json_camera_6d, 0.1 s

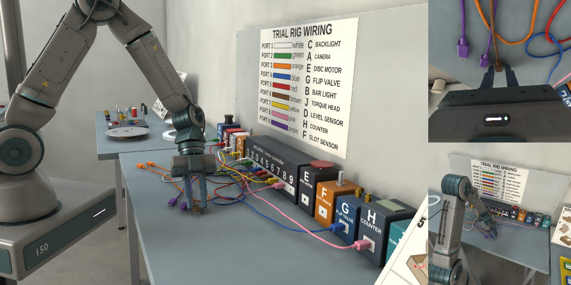R -43 152 915, 11 96 -26, 98 -5 21, 25. Base. Camera 1237, 0 -97 -24
{"arm": {"position": [-0.043, 0.152, 0.915], "rotation": [-0.192, 0.277, 0.942, 0.975, -0.053, 0.214], "gripper": 0.025}, "base": [0.000, 0.000, 0.000]}

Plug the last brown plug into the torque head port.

{"arm": {"position": [-0.043, 0.154, 0.915], "rotation": [-0.192, 0.276, 0.942, 0.975, -0.055, 0.215], "gripper": 0.025}, "base": [0.000, 0.000, 0.000]}
